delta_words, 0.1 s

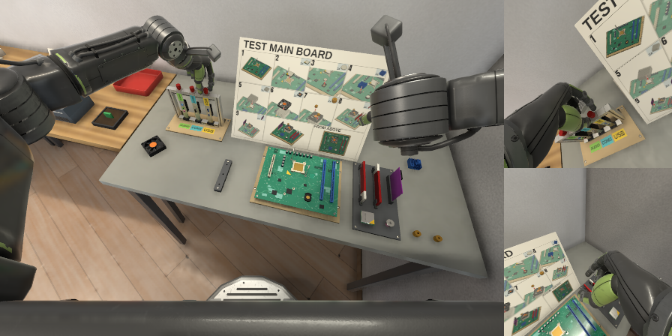R 245 311 326, -9 83 56, 97 -5 23, 19, tips 15 23 125, 15 70 125, 6 44 74, -10 40 66, -21 39 60. L -144 432 579, 0 100 0, -25 0 -97, 0, tips 3 -38 124, 27 -58 125, 7 -45 70, -10 -42 61, -22 -41 56. Base. Head 0 56. Camera 584, 0 83 56, 100 0 0

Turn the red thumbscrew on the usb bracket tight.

R right 0 tipaway 0t500500500i499499500m500500499r500500500l500500499 L right 0 tipaway 0 open 6t508506500i493494500m500500499l500500500 B500500500
